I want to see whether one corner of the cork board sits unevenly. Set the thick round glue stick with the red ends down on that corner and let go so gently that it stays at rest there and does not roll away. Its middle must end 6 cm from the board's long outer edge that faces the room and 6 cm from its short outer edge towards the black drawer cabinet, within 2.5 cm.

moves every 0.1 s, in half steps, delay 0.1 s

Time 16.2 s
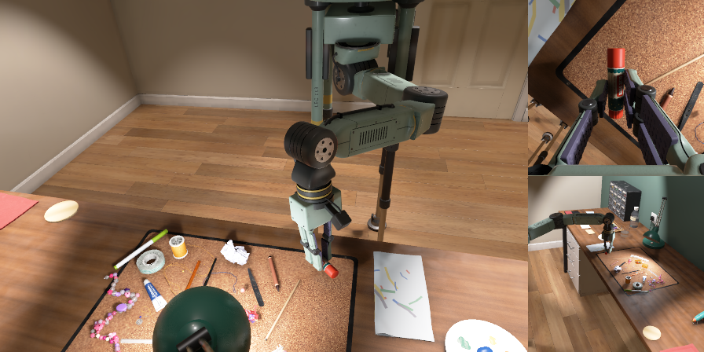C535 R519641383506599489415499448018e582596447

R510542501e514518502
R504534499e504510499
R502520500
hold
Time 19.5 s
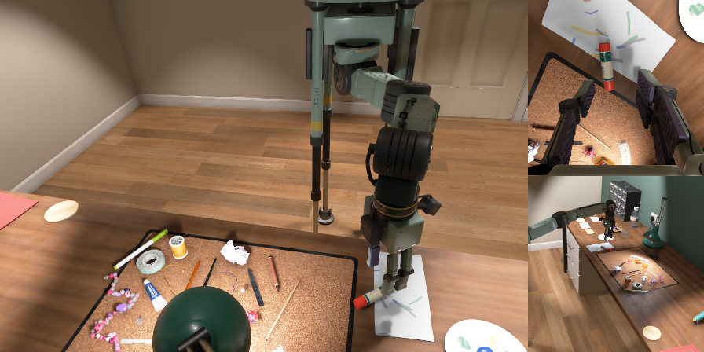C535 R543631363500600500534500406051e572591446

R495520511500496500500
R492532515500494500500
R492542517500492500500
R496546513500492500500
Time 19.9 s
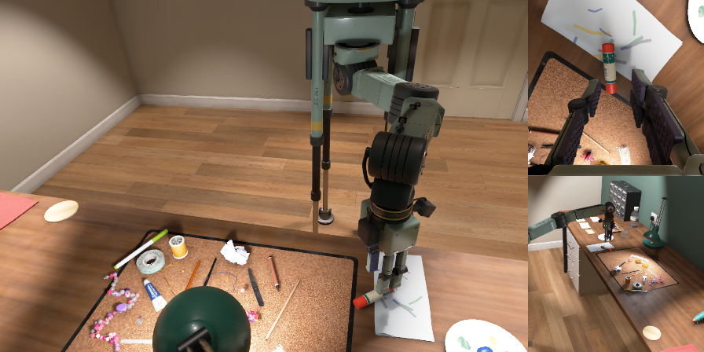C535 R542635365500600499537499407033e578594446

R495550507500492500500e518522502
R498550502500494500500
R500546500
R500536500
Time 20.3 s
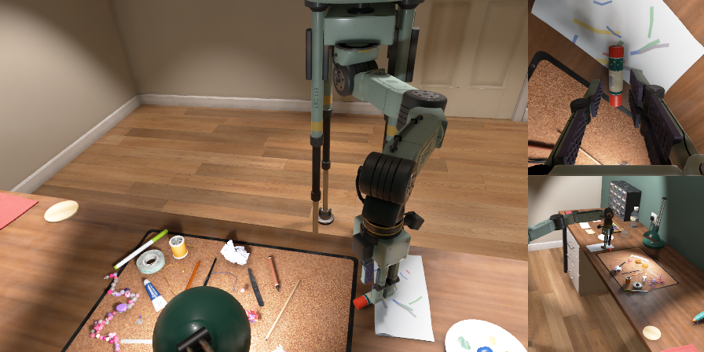C535 R541646367501600499542499409033e583599446

R500524500
hold
R502502500
R500500500
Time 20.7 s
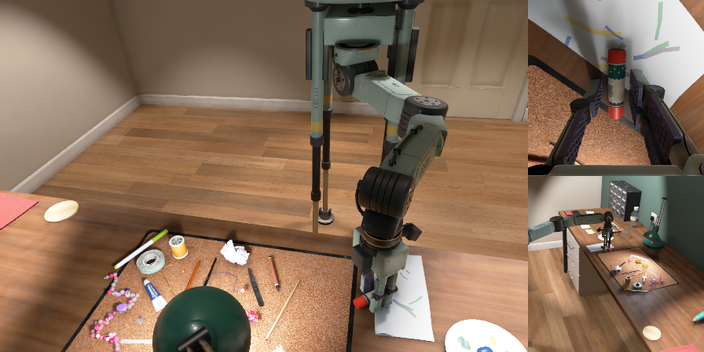C535 R542651367500600499542499409033e583603446

hold
R500500500500500500482
hold
hold
hold
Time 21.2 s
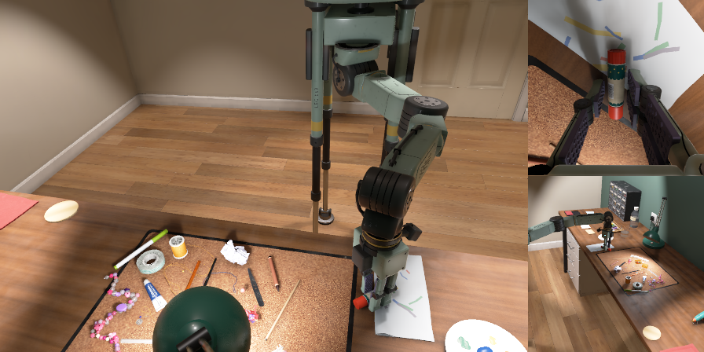C535 R542651367500600499542499409024e584603446

hold
hold
R500498500500500500494
R498492500
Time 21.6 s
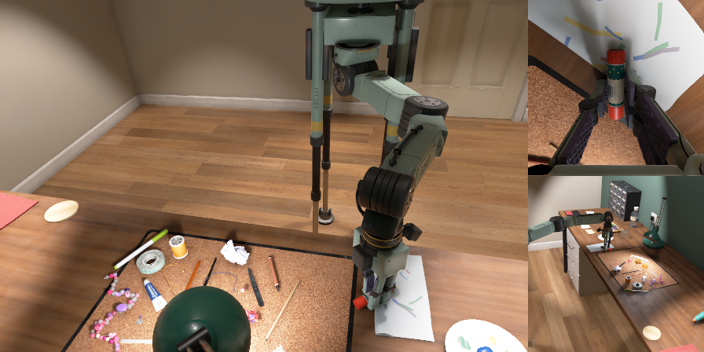C535 R542651367500600499542499409019e584603446

R498482502
R497478505
R493478505
R489482508
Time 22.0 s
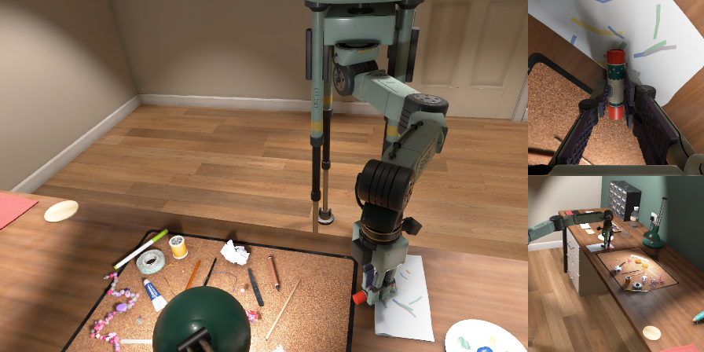C535 R541647368500600499542499409019e583601446

R489488508
R495494505
hold
hold
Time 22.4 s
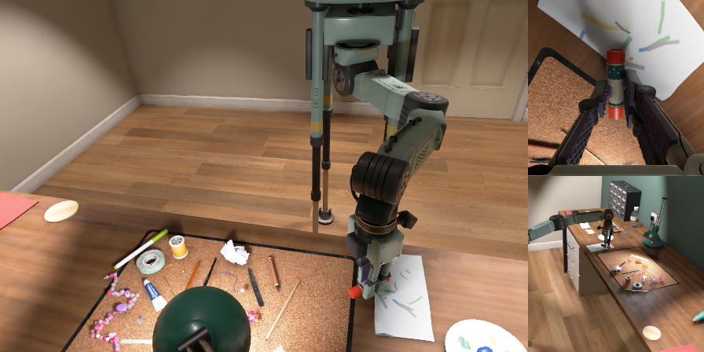C535 R539645369500600499542499409019e583600446

hold
R489500508
R476500517
R458500532502500500500e505496503
R443500542
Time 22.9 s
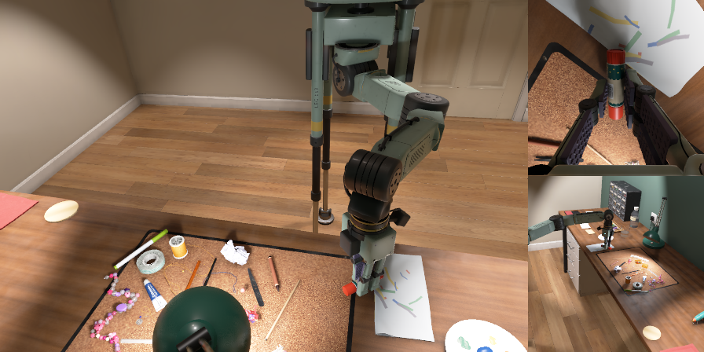C535 R536645371500600499542499409019e583600446

R443500542
R451504537
R463510527502500502500
R471516522
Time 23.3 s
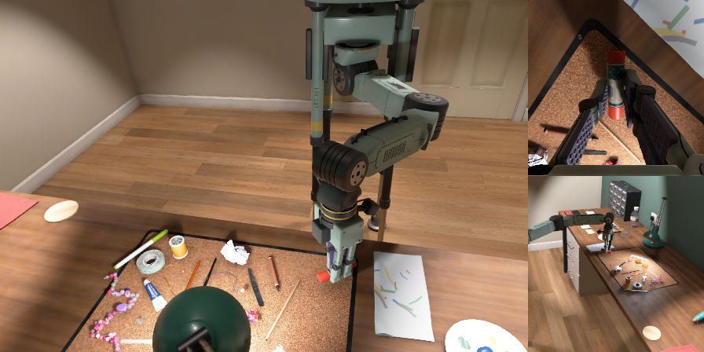C535 R524646380500600500542500409019e583601446

R480520515
R489520508
R494518503
R498514502
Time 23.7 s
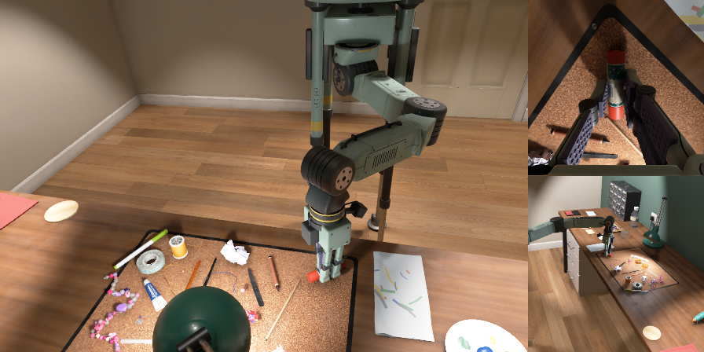C535 R521650383500600501542500409019e583603446

hold
hold
hold
R500500500500500500521
hold
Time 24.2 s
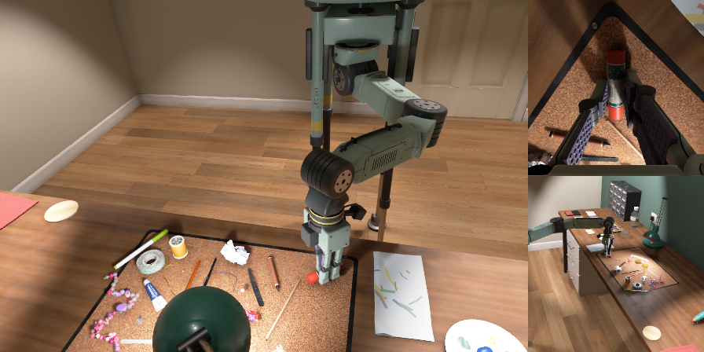C535 R520651383500600500542501409019e583604446

hold
hold
hold
hold
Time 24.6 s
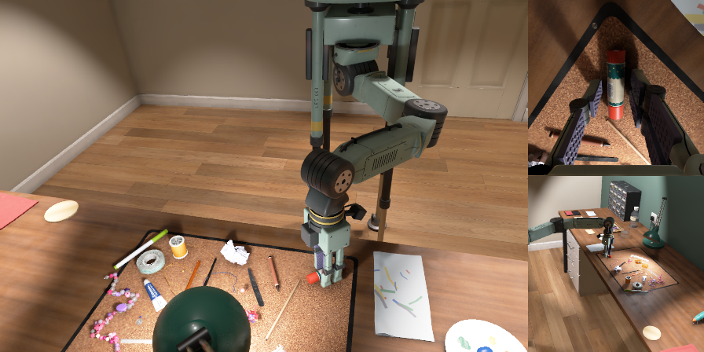C535 R520651383500600500542501409038e583605446

R500498500
R500486500
R500470500e500478502
R500442500e492464501
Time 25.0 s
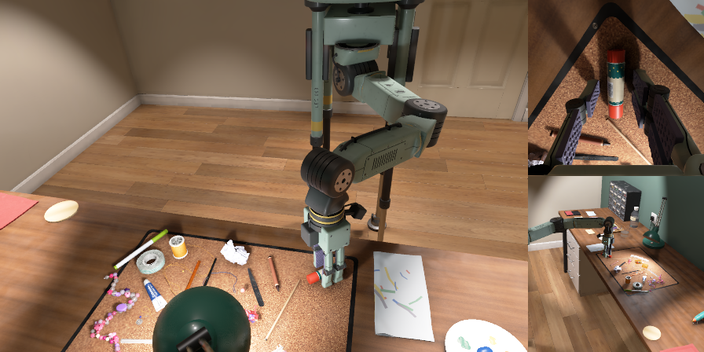C535 R520650383500600500542501409040e583604446

R502420500e488454502
R500406500
R498408500e480442505
R498434500e485446508
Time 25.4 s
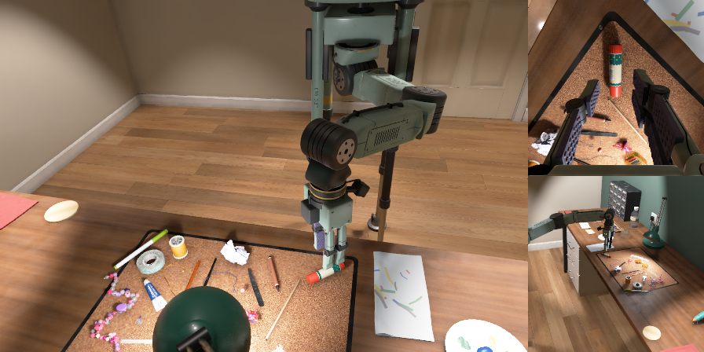C535 R521634383500600500542500409040e581595447

R500458498e489460508
R500482500
R500494500
hold
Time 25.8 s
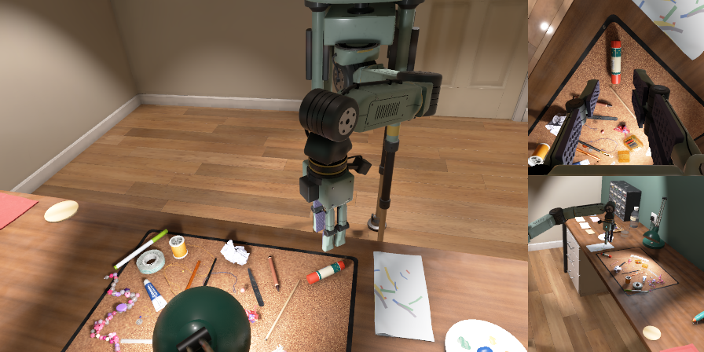C535 R520624383500600500542501409040e578586448

hold
hold
hold
hold
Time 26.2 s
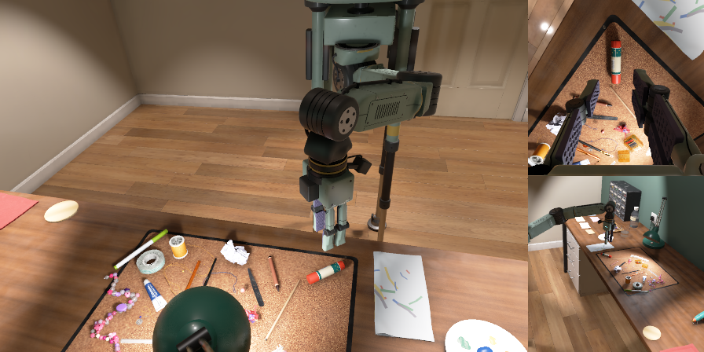C535 R521624383500600500542501409040e578586448

hold
hold
hold
hold
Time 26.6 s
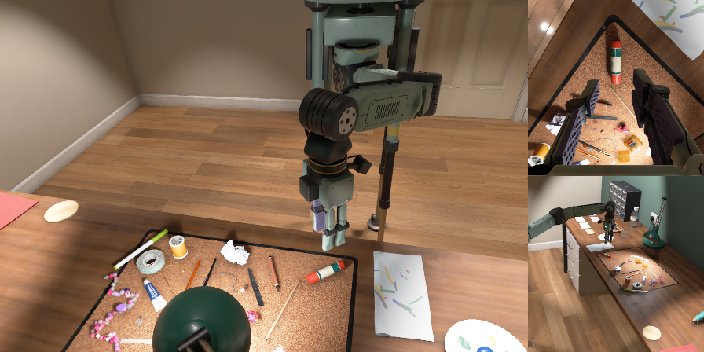C535 R521624383500600500542500409040e578586448

done
